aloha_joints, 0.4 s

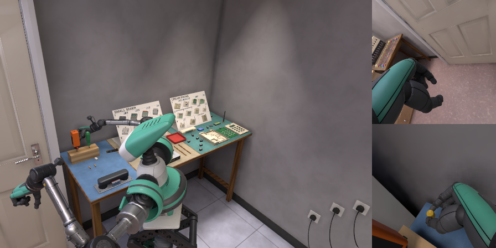R joints 114 73 -109 74 120 -30 37, 672 -440 106, 39 67 -63, 84 -54 -6, 5, tips 15 31 125, 16 59 126, 7 44 67, -10 42 59, -22 41 54. L joints 122 76 -70 107 93 -93 22, 472 330 292, 0 0 -100, -99 17 0, 15, tips 15 -26 124, 15 -68 125, 6 -44 74, -9 -40 66, -21 -39 60. Torso joints 191. Base. Camera -113 1024 1065, 2 -89 -45, -99 -6 8
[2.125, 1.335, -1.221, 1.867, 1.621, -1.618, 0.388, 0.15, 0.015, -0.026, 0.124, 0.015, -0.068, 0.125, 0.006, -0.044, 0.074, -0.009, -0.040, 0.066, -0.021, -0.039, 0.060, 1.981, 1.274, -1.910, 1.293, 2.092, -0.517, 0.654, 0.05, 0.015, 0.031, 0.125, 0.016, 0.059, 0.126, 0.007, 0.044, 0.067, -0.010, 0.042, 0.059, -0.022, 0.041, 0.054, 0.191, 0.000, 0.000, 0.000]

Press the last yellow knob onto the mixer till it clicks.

[2.125, 1.334, -1.221, 1.866, 1.621, -1.617, 0.387, 0.15, 0.015, -0.025, 0.124, 0.015, -0.068, 0.125, 0.006, -0.044, 0.074, -0.009, -0.040, 0.066, -0.021, -0.039, 0.060, 2.040, 1.473, -1.855, 1.424, 2.053, -0.641, 0.611, 0.00, 0.016, 0.041, 0.122, 0.017, 0.050, 0.123, 0.007, 0.044, 0.066, -0.010, 0.042, 0.058, -0.022, 0.041, 0.053, 0.191, 0.000, 0.000, 0.000]
